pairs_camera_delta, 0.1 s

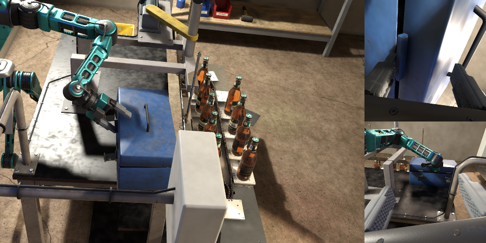R -854 -257 1322, 97 7 24, 18 43 -88, 94. L -230 1 1524, 74 53 42, 67 -62 -41, 80. Camera 1177, 14 -76 -64

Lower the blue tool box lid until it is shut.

R: position x=+0 y=+0 z=+0 | L: position x=+0 y=+2 z=+2 rotation rx=-0.2 ry=+0.0 rz=-0.1 grip=-1
